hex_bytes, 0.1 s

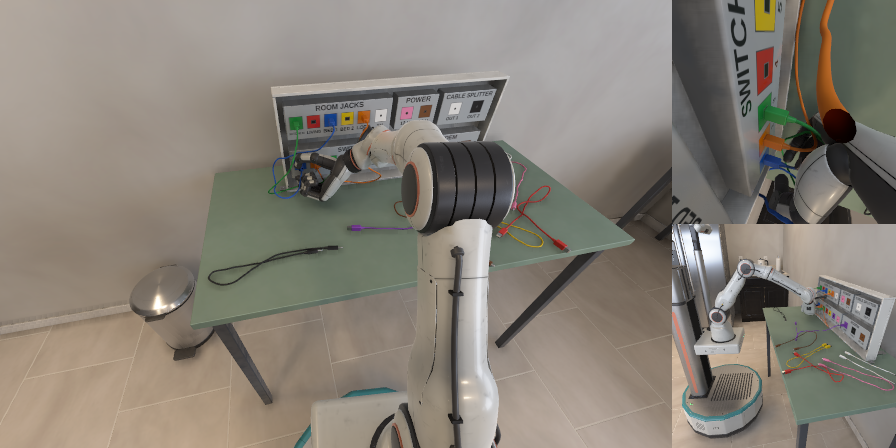R -128 483 726, -96 0 26, 0 100 0, 11, tips 24 45 155, 24 92 158, 9 61 106, -14 57 93, -31 56 82. Base. Camera 583, 0 70 72, 100 0 0

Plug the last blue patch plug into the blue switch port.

7C88007A7800800800E607FF7E780B7FD8177F78008008008008008008087FF812800800800
